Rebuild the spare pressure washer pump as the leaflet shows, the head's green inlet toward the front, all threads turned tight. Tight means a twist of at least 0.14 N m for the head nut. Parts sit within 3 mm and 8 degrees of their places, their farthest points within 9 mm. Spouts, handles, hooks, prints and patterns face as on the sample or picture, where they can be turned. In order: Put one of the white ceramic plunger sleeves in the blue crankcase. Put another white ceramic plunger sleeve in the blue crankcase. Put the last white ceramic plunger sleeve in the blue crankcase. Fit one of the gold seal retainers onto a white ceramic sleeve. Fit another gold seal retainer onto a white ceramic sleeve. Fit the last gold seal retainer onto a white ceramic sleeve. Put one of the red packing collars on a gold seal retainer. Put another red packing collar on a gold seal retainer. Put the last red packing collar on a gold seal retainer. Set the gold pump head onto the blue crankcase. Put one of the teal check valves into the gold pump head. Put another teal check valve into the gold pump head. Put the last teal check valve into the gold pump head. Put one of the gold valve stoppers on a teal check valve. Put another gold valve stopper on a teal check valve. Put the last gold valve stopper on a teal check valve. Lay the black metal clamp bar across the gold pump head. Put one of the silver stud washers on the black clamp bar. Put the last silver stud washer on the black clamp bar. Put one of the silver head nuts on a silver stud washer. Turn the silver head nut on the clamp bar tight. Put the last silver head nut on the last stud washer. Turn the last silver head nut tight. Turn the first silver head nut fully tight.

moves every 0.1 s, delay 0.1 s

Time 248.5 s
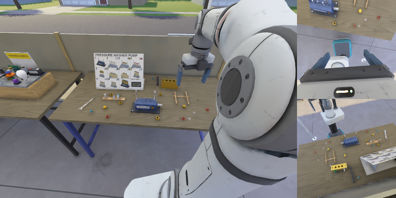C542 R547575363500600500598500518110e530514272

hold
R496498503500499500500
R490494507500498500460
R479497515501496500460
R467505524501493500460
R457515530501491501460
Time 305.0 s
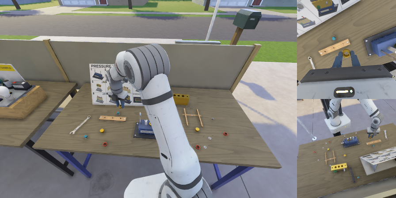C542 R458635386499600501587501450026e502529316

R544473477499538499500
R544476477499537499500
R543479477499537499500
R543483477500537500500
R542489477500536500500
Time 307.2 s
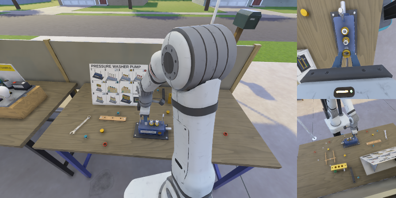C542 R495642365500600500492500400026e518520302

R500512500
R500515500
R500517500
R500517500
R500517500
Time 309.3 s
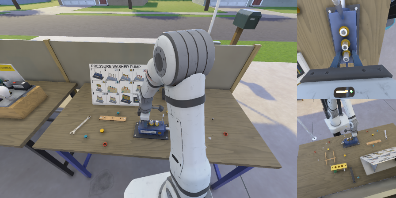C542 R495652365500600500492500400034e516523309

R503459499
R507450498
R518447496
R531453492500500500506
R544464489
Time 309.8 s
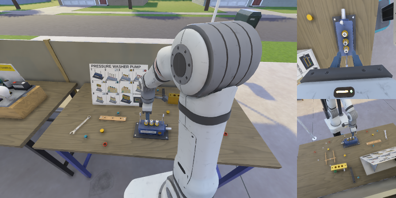C542 R502629363500600501492500400034e524516291

R551476486
R556488483
R558497481
R558506480
R558512480
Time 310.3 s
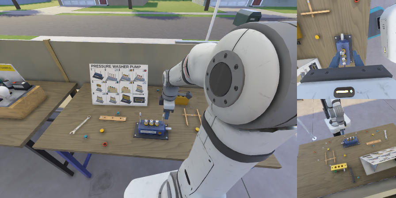C542 R529623355499600501492501400040e529514277

R556518480
R554522479
R552527478
R550532479
R546538479
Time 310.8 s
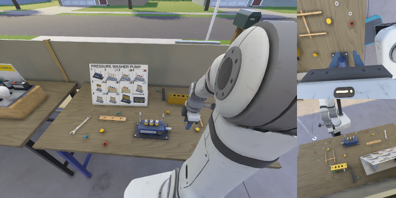C542 R555634344499600501492501400040e532515279

R542542480
R536547482
R530551485
R521551490
R513547493
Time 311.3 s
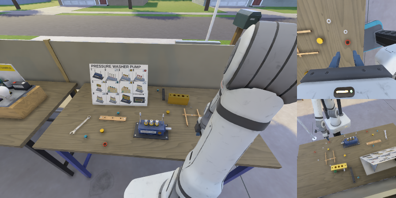C542 R571655337500600500492500400040e542517292

R506537496
R502525498
R500513500500500500500
hold
hold
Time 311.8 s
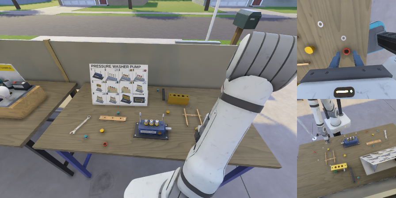C542 R573668336500600500492500400040e554524307

hold
R500506499
R501513499500500500460
R501512500
R501506500
hold
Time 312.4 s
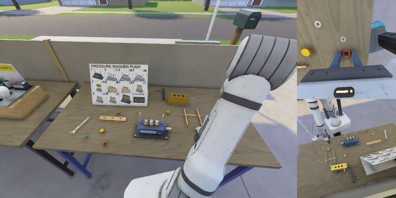C542 R573672335500600500492500400026e556526310

hold
hold
hold
hold
R499490501
R497479502
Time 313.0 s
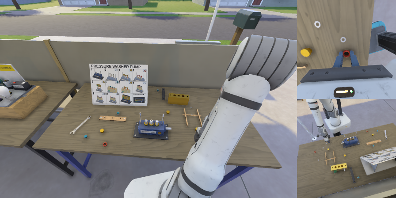C542 R574672335500600500492500400022e556526310

R490465505
R482457509
R474454514
R468456516
R463459518
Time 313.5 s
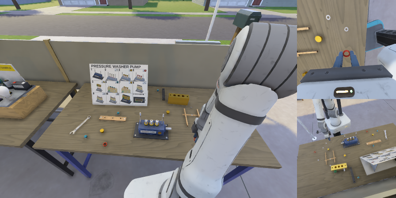C542 R564651340501600500492500400022e540517293

R460462518
R458465519
R456467520
R454469520
R452472519
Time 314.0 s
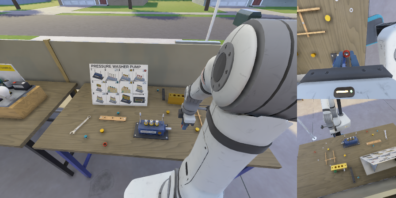C542 R543633350501600500492500400022e531515280

R451475519
R449478519
R447481519
R446486518
R445494518
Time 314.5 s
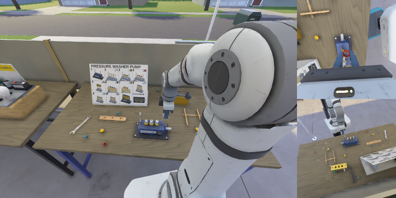C542 R518623358501600500492500400022e528515281

R446503517
R452517514
R461530511
R475540507
R487541504
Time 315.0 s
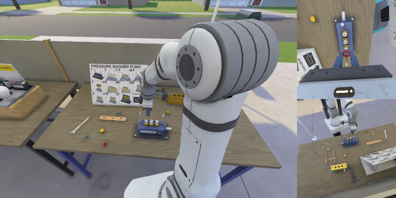C542 R497632365500600500492500400022e521517295

R496534501
R499524500
R500512500
hold
hold
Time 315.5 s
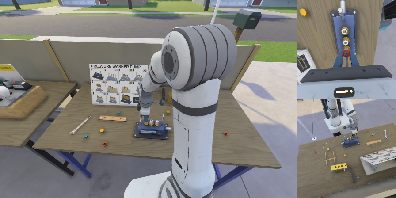C542 R496642365500600500492500400022e519520302

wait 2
R500501500
hold
R500503500
R500505500
R500508499
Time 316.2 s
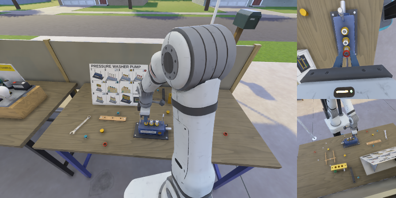C542 R496643365500600500492500400022e518520303

R500509499
R500511499
R500514500
R500515500
R500515499
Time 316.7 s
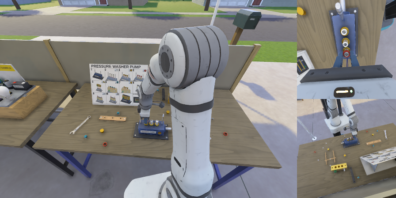C542 R495647365500600500492500400022e517521306

R500515499
R500514499
R500510500
hold
hold
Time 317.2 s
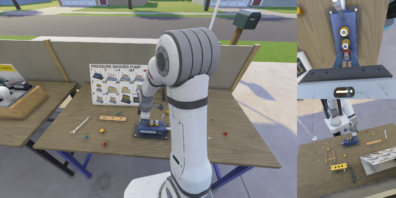C542 R495650366500600501492501400022e516522309

R500505499
R500501499
R500500499
R500500499499500500510
R500500500499500500509
hold
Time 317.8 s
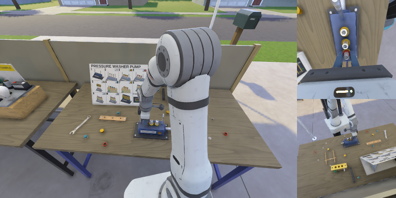C542 R496650365500600500492500400024e516522308

hold
hold
hold
R500490500
R500478500
R500461500
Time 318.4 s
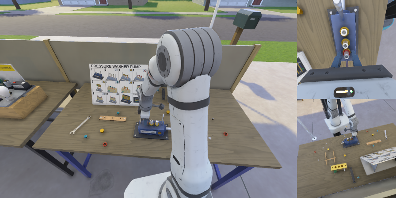C542 R496648365500600500492500400031e517522307

R500452500
R499452500
R497459499
R486471495
R473482490500500500509
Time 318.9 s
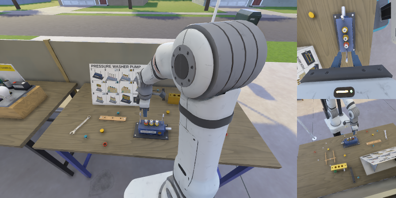C542 R495627365500600500492500400031e521517294

R459495484
R451504481
R448512479
R448517479
R449521480
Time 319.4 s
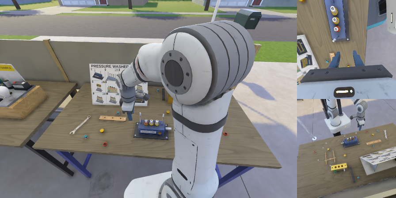C542 R471628355500600500492500400040e515518293

R449524481
R451528481
R453531481
R455534482
R457537484
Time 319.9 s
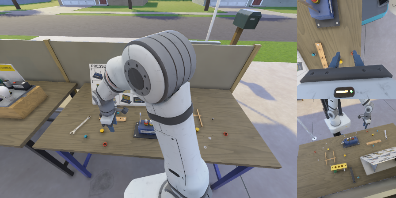C542 R447641346500600500492500400040e499523299

R461541485500500500500
R468545487
R478545491
R488543495
R496533498
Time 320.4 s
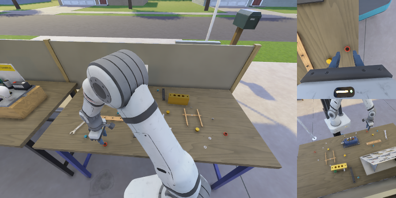C542 R433660341501600500492500400040e484531305

R499523499
R500511500
hold
hold
hold
R500506500
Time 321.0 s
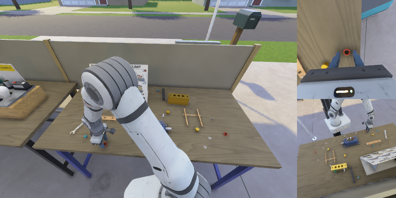C542 R432668341500600500492500400040e478537308

R499512499500500500460
R499511499
R499505499
hold
hold
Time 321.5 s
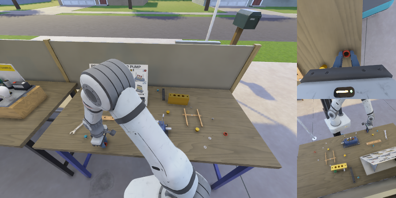C542 R432672340500600500492500400023e476538309

hold
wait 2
R502490501
R505479502
R515465505
R525459508
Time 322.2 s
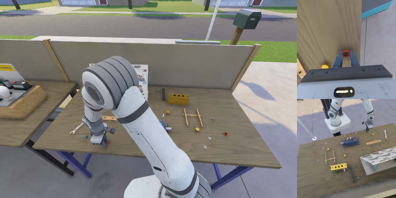C542 R433667341500600500492500400023e478536308

R533456512
R538457513
R540459514
R543461515
R544463515
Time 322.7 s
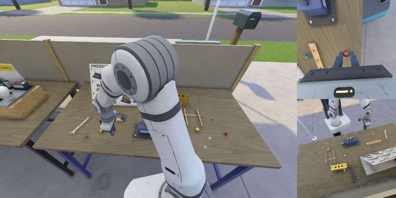C542 R451646347500600500492500400023e497524301

R546466516
R547468516
R548470517
R550473517
R552477518
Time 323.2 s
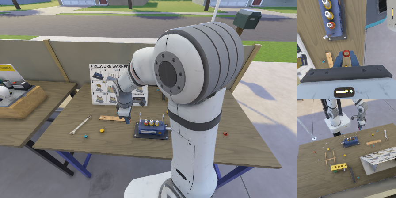C542 R477628355500600500492500400023e517517291

R554484519
R553493519
R547509516
R538523513
R524536509
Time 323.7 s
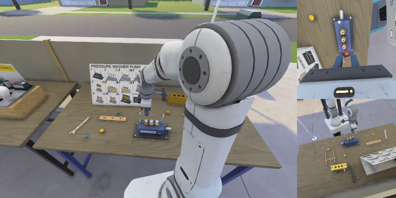C542 R500628363500600500492500400023e523516291

R512540505
R504534502
R501523500
R500512500
hold
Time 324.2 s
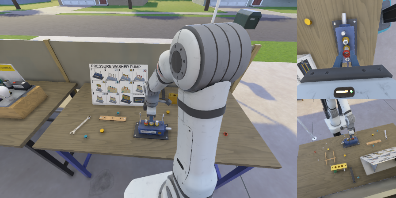C542 R504642364500600500492500400023e521519300

hold
hold
R500500500
R500502500
R500504500
R500506500
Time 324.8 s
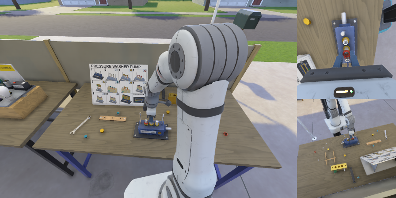C542 R504643364500600500492500400023e521519301

R500508500
R500509500
R500511500
R500514500
R500516500
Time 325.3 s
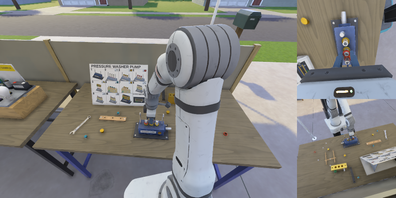C542 R504647364500600500492500400023e520520304

R500515500
R500515500
R500514500
R500510500
hold
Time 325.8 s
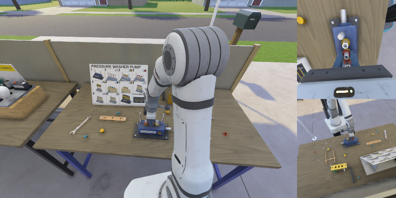C542 R504650365500600500492500400023e519521308

hold
R500505499
R500501499
R500500499
R500500500499500500510
R500500500499500500508
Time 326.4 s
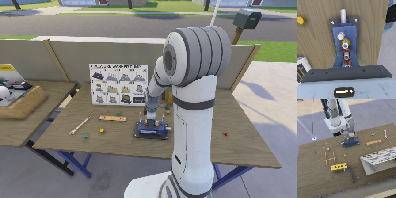C542 R504650364500600500492500400023e520521307

hold
R500499500
hold
hold
R500500500
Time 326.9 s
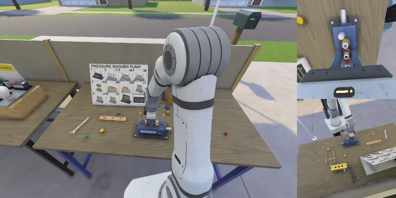C542 R504650364500600499492499400031e520521307

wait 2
R500489500
R501476500
R504461500
R510454500500498500509
R525456499500495500500
R541464498500493500500
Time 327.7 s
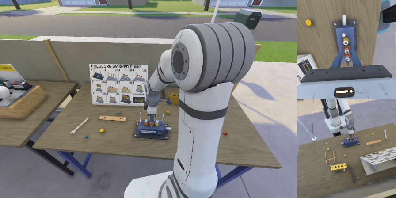C542 R506635364500600500494500400038e525517294

R553478497500491500500
R558489497500489500500
R561499497500489500500
R562504497500489499500
R562509497500489499500
